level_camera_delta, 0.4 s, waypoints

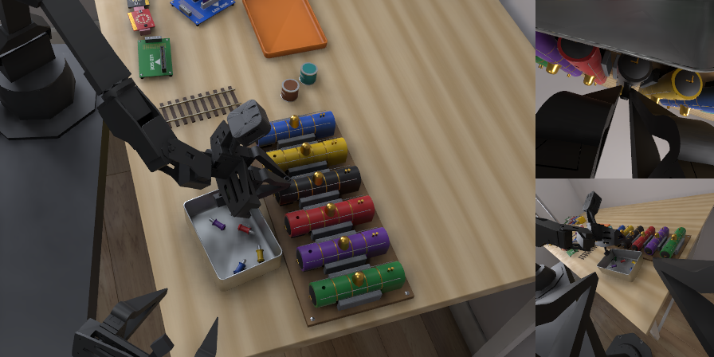R -62 670 259, 43 36 83, 88 6 -48, 66. L 60 771 512, 82 54 18, -26 8 96, 10. Camera 836, 4 83 55, 100 -5 0

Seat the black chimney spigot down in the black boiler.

R500500500 L500501500500501500516
